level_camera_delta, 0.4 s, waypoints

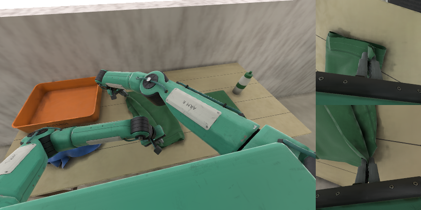R -222 610 565, 31 91 28, -85 40 -35, 3. L 14 616 236, 40 91 8, -85 40 -33, 5. Base. Head -12 52. Camera 657, 0 79 61, 100 0 0

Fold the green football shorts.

R500500500500500500497 L502501500500500500499 B500500500
